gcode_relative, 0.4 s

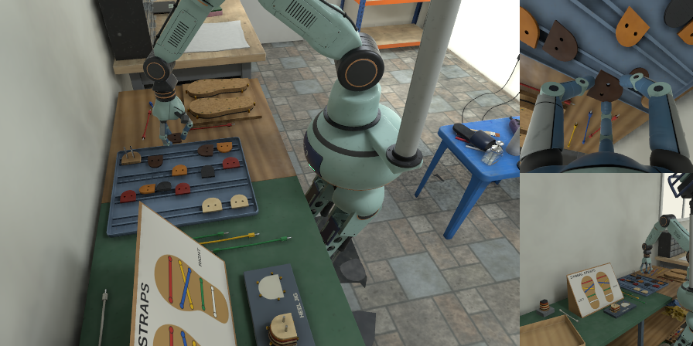R 504 -157 87, 1 0 -100, 100 -2 1, 42, tips 0 -28 146, 26 15 146, -25 15 146. Base. Camera 460 800 797, -18 -70 -69, -97 24 0

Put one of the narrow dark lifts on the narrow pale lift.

G91 G1 X-14.7 Y57.5 Z46.7 A0.0 B0.0 C0.0 S26.7
